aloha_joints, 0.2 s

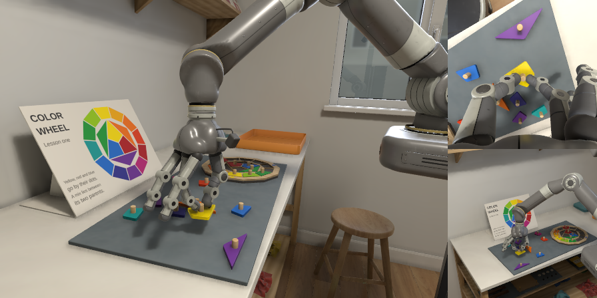R joints -34 44 17 88 -24 58 -39, 473 457 88, -7 6 -100, 26 96 4, 9, tips 0 -15 176, 30 110 169, 0 17 178, -30 110 168. Torso joints 711. Camera 121 934 341, 52 -82 -23, -84 -54 4
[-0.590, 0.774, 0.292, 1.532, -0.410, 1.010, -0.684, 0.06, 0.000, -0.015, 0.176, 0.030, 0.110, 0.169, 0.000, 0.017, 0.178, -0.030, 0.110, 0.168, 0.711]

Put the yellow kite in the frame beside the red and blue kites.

[-0.560, 0.703, 0.210, 1.646, -0.299, 0.916, -0.493, 0.00, 0.000, -0.011, 0.174, 0.030, 0.107, 0.170, 0.000, 0.011, 0.175, -0.030, 0.106, 0.171, 0.711]
